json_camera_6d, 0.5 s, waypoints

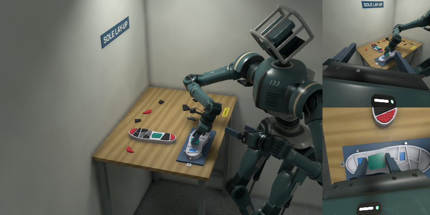R 172 160 1994, -42 74 53, 20 -49 85, 52. L 310 87 1549, -59 -31 74, 79 -2 62, 110. Base. Camera 1179, -4 -87 -49
{"right": {"position": [0.172, 0.160, 1.994], "rotation": [-0.887, -0.458, -0.059, 0.197, -0.492, 0.848], "gripper": 0.052}, "left": {"position": [0.310, 0.087, 1.549], "rotation": [0.175, -0.951, -0.255, 0.786, -0.021, 0.618], "gripper": 0.110}, "base": [0.000, 0.000, 0.000]}

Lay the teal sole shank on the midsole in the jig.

{"right": {"position": [0.175, 0.174, 2.000], "rotation": [-0.889, -0.456, -0.048, 0.198, -0.477, 0.856], "gripper": 0.047}, "left": {"position": [0.310, 0.087, 1.549], "rotation": [0.175, -0.951, -0.255, 0.786, -0.021, 0.618], "gripper": 0.110}, "base": [0.000, 0.000, 0.000]}
